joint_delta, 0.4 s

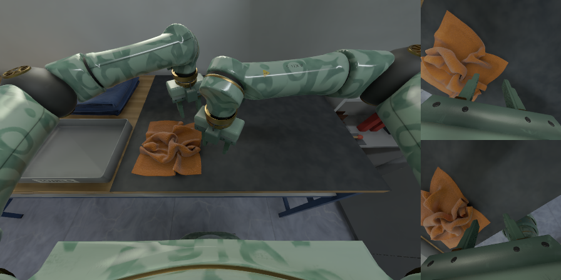R joints 101 19 -93 115 -123 102 90, 389 -16 114, 3 5 -100, -43 -90 -6, 54. L joints 94 19 -83 83 123 -117 -51, 536 72 115, 1 2 -100, 44 -90 -1, 51. Torso joints 288. Base. Head 0 55. Camera 159 0 473, 57 0 -82, 0 -100 0

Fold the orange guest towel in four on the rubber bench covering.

R493436479472511470389497 L467436530402462477312499 B500500500
